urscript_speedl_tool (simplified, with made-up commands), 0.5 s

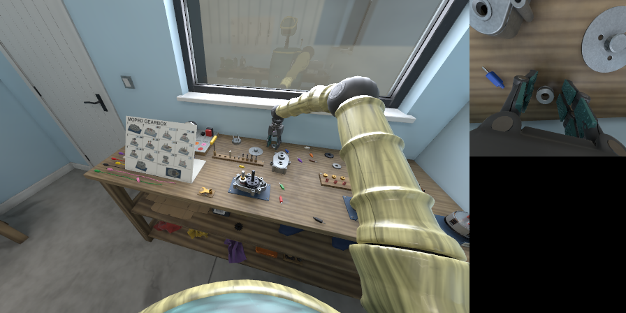R 258 591 875, 1 100 3, -82 -1 57, 48. Base. Camera 619, 0 62 78, 100 0 0

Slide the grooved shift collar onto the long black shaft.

speedl(in_tool([0.000, 0.001, 0.007, 0.00, 0.00, 0.00]), a=5)
rq_move(146)
set_base([0.000, 0.000, 0.000])
